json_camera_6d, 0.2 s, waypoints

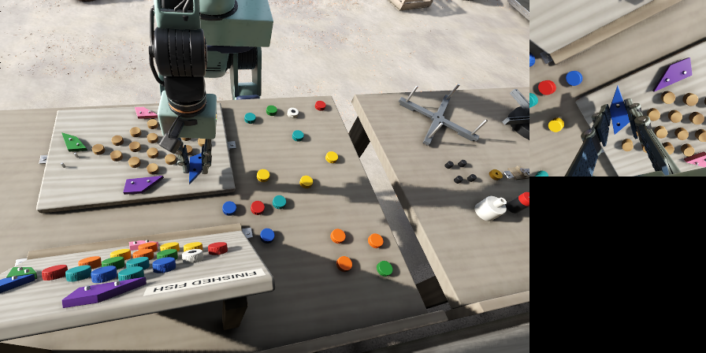R -154 -27 670, -12 54 83, -99 -4 -12, 29. Base. Camera 639, 13 -54 -83
{"arm": {"position": [-0.154, -0.027, 0.670], "rotation": [0.032, 0.840, -0.542, -0.992, -0.039, -0.118], "gripper": 0.029}, "base": [0.000, 0.000, 0.000]}

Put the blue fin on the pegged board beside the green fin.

{"arm": {"position": [-0.205, -0.034, 0.666], "rotation": [-0.030, 0.840, -0.541, -0.992, -0.091, -0.086], "gripper": 0.000}, "base": [0.000, 0.000, 0.000]}
